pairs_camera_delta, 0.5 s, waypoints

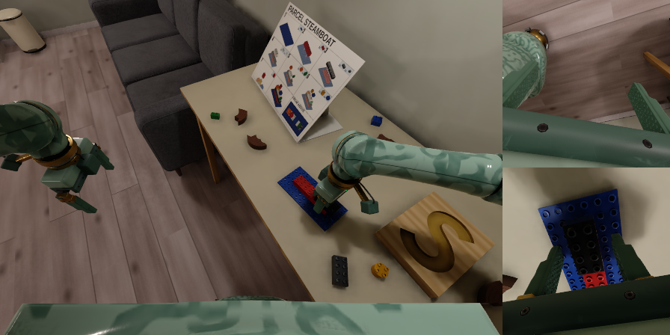R 204 92 584, 1 57 82, -79 51 -34, 59. L -374 46 531, -1 55 83, -1 -83 55, 110. Base. Head 0 56. Camera 578, 0 -56 -83

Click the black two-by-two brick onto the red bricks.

R: position x=+6 y=-9 z=-18 rotation rx=+0.4 ry=-0.1 rz=+0.1 | L: position x=+0 y=+0 z=+0 | base forward=+0 left=+0 turn_left=+0.0
